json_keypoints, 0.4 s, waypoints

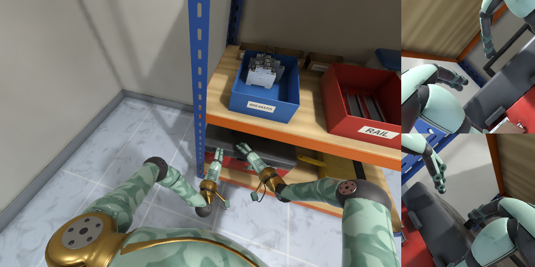R 473 -39 280, 46 44 -77, 56 52 64, 81, tips 13 -10 103, 18 89 104, 3 90 105. L 434 51 265, 79 5 -61, -61 -4 -79, 81, tips 13 10 103, 18 -89 104, 3 -89 105. Camera 124 23 865, 56 19 -80, 32 -95 0
{"right": {"points": [417.9, -92.5, 371.7, 445.2, -65.4, 247.4, 501.7, -12.9, 312.0], "thumb": [12.6, -10.3, 103.3], "index": [17.8, 89.0, 104.3], "middle": [3.4, 89.6, 105.3]}, "left": {"points": [339.6, 45.3, 338.7, 403.4, 49.5, 225.3, 465.0, 53.1, 304.7], "thumb": [12.7, 10.3, 103.3], "index": [17.8, -89.0, 104.3], "middle": [3.4, -89.5, 105.3]}}

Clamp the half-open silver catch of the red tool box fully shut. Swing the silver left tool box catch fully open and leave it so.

{"right": {"points": [430.6, -91.9, 338.6, 458.1, -64.8, 214.3, 514.6, -12.4, 279.0]}, "left": {"points": [380.9, 48.2, 344.8, 443.3, 51.5, 230.6, 505.9, 54.8, 309.3]}}
